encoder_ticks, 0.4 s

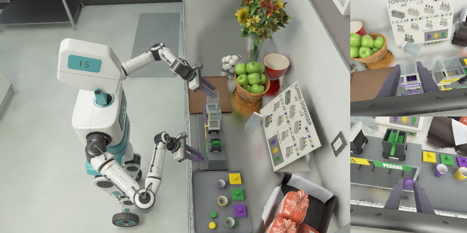R joints 78 47 -84 128 39 -86 81, 523 -165 1006, 70 -1 -72, -1 -100 1, 29. L joints 100 28 -72 97 60 -93 62, 611 112 1209, 70 -1 -71, -1 -100 0, 45. Torso joints 397. Base. Camera 435 -870 2283, -2 61 -79, 100 -2 -4
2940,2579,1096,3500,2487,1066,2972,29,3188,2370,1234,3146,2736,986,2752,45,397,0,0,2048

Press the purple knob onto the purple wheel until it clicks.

2919,2338,994,3468,2215,917,3129,1,3188,2371,1234,3147,2736,987,2753,45,398,0,0,2048
